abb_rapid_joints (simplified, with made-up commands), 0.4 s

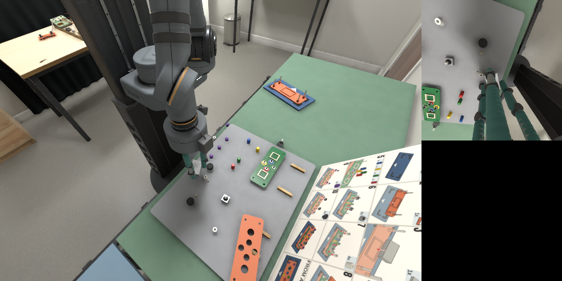R joints -29 86 24 127 -7 33 -33, 362 -169 65, 1 -1 -100, -54 -84 0, 40. Torso joints 721. Base. Camera 605 -362 572, -41 47 -78, 79 61 -5
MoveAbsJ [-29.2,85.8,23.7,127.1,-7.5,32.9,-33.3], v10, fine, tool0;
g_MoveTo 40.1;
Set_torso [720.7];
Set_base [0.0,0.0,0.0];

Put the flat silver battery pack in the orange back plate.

MoveAbsJ [-41.2,81.9,19.4,135.7,-6.6,28.8,-30.1], v300, fine, tool0;
g_MoveTo 31.1;
Set_base [0.0,0.2,0.0];
